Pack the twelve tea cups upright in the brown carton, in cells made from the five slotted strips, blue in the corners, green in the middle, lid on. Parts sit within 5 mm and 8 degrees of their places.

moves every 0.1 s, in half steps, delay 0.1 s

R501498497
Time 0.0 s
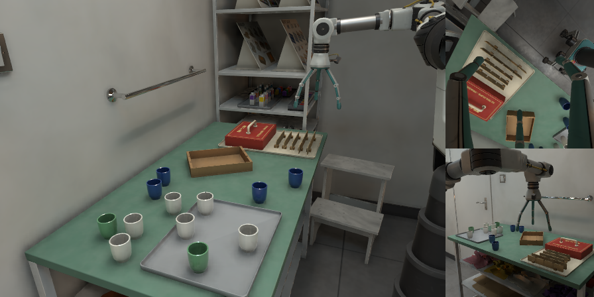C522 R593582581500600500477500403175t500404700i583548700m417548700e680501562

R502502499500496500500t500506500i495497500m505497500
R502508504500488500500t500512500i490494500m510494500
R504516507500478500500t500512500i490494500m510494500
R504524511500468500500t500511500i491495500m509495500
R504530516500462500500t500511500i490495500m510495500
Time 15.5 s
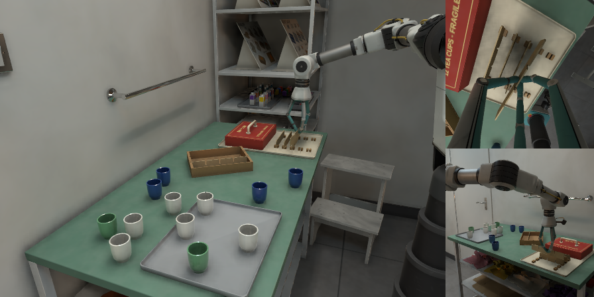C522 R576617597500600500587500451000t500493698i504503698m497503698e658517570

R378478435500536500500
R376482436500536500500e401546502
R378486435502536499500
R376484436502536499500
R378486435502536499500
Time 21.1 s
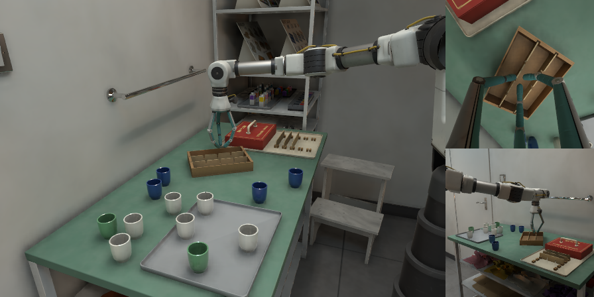C522 R493617557500600499520499402018t500484699i513507699m487508699e583537547

B510519500
B516533499
B521544499
B524550500
B526553500
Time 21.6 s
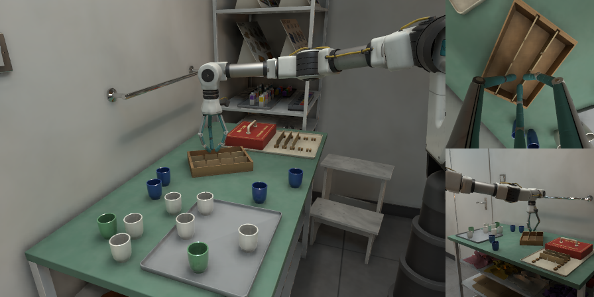C522 R481617541500600499520499402018t500484699i513507699m487508699e570536532

B525551500
B523544499
B518534500
B512523500
B506510500
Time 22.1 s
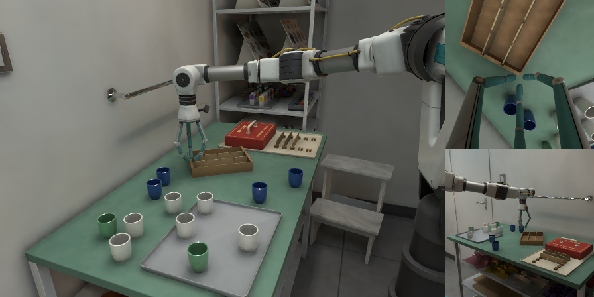C522 R465617522500600500520500402018t500484699i513507699m487508699e555537513

hold
hold
hold
R500496496
hold
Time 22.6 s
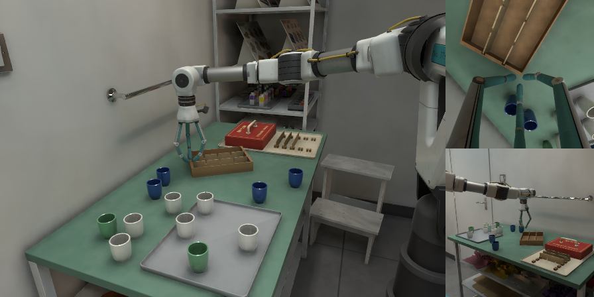C522 R465618524500600499520499402018t500484699i513507699m487508699e555537514

hold
hold
hold
hold
hold
R503496496
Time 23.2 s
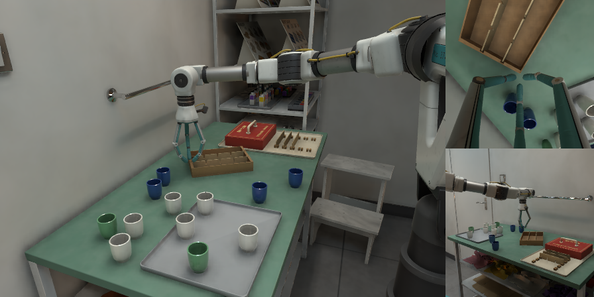C522 R465617523500600499520499402018t500484699i513507699m487508699e554537513

Re497506499
R503494496e498510501
Re497516504
R502494499e497518504
Re497522506
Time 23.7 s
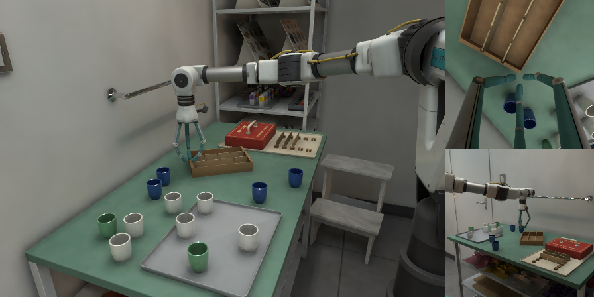C522 R465617522500600499520499402018t500484699i513507699m487508699e555539514

Re498526508
Re498530508
Re498530508
Re496530509
Re496532509
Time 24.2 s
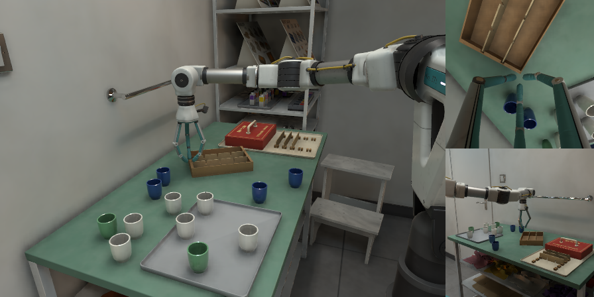C522 R465617523499600499520499402018t500484699i513507699m487508699e555544517

Re496534509
Re494532510
Re494534510
Re494534510
Re494534510
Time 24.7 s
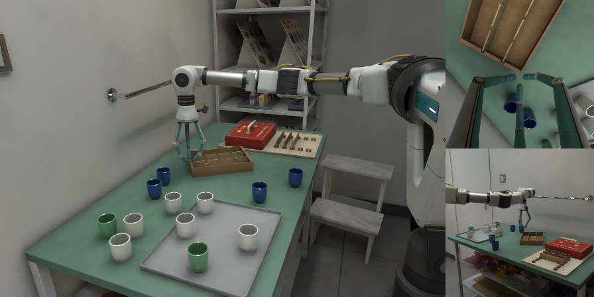C522 R465617523500600499520499402018t500484699i513507699m487508699e555552520

Re493530508
R503498496e492526507
Re493520504
hold
hold
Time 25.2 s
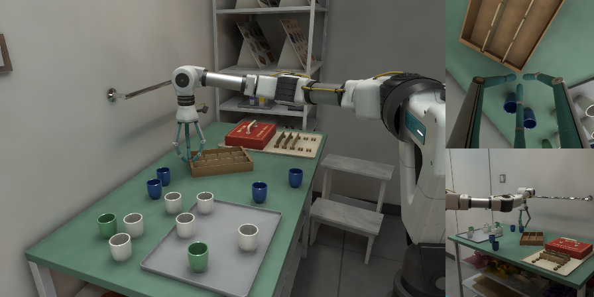C522 R465617523500600499520499402018t500484699i513507699m487508699e554556522

hold
hold
hold
R524500514500494500500
R549500530500488500500
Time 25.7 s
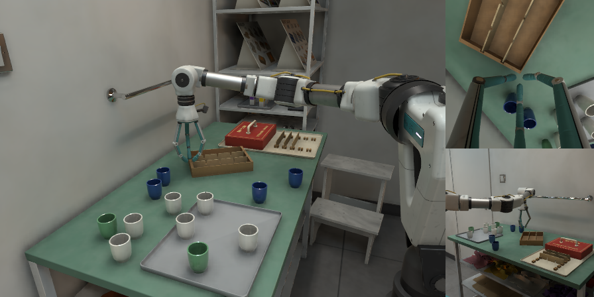C522 R465617523500600499520499402018t500484699i513507699m487508699e555556522

R580498554500482500500
R598498567500476500500
R608498573500474500500
R612500575500472500500
R612498575500472500500
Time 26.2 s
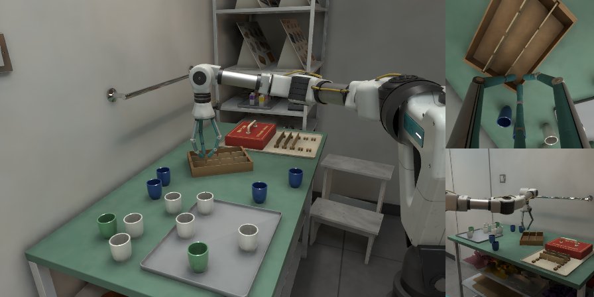C522 R483617535500600499535500406018t500484699i513507699m487508699e575557532

R612498575500472500500
R612498575501472497500
R612498575501474497500
R612498575500474500500
R613498577500474500500
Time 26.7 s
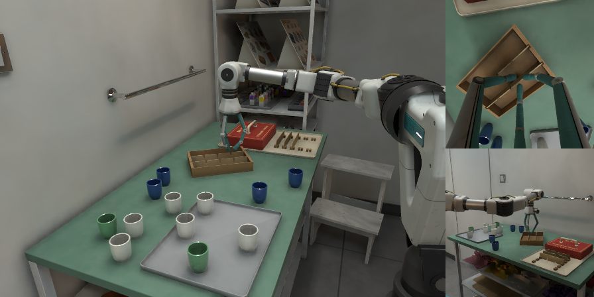C522 R508618552500600500554500416018t500484699i513507699m487508699e598554537

R613498577500472500500
R610498576500472500500
R612498575500472500500
R612496575500472500500
R613498577502472499500
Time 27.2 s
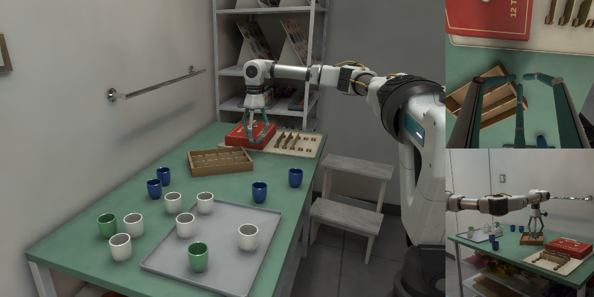C522 R532618569500600499570500429018t500484699i513507699m487508699e618549537

R612498575502472499500
R612498575502474499500
R612498575500474500500e552486490
R613498577500472500500
R610498576500472500500
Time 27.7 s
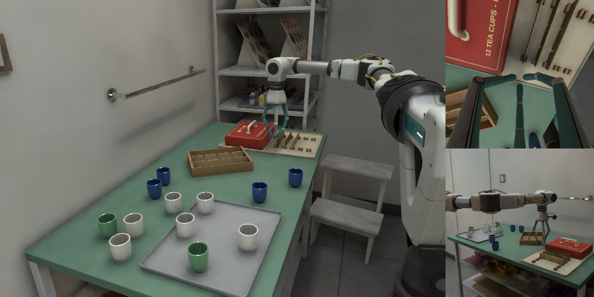C522 R556618586500600500583500444018t500484699i513507699m487508699e632544535

R609498575502474499500
R601500568502476499500
R582504553503480501500
R556508535500486500500
R529508516
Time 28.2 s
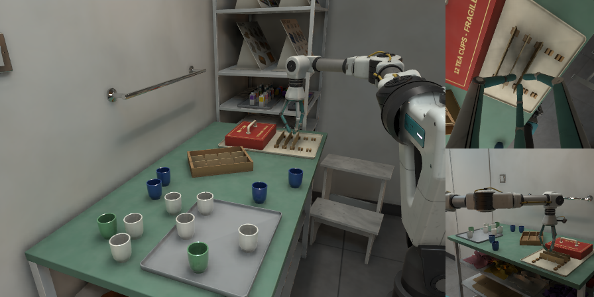C522 R577619601500600500592500461018t500484699i513507699m487508699e637542533

R512508505
R502506499
hold
R500498496
hold
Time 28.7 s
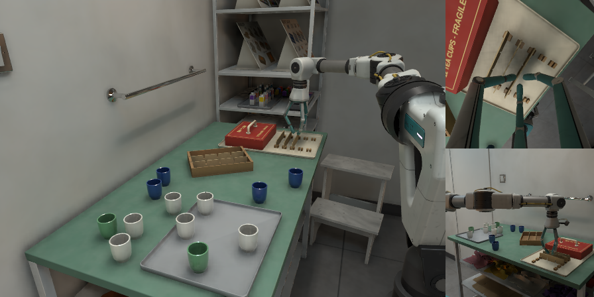C522 R580621603500600500593500462018t500484699i513507699m487508699e637542533

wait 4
R500496496
hold
hold
hold
R500514496503500501500
R499530494t500503500i498499500m502499500
